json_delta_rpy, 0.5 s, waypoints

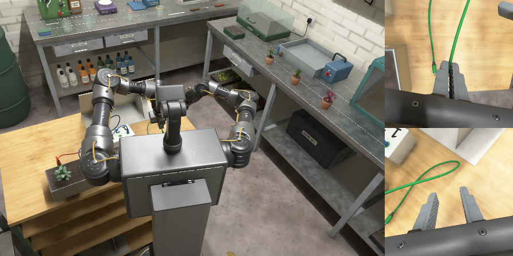R 643 -98 130, 26 58 -77, 91 -42 0, 36. L 514 -28 149, 19 -7 -98, 8 -99 9, 4. Base. Camera -623 134 1257, 69 -20 -69, -21 -97 7

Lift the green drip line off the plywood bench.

{"right": {"position": {"x": -96.1, "y": 2.2, "z": -13.4}, "rotation": {"roll": -3.8, "pitch": 1.8, "yaw": -7.8}}, "left": {"position": {"x": 8.6, "y": -0.5, "z": 156.7}, "rotation": {"roll": -18.5, "pitch": -4.5, "yaw": 4.6}, "grip": 0.00}}
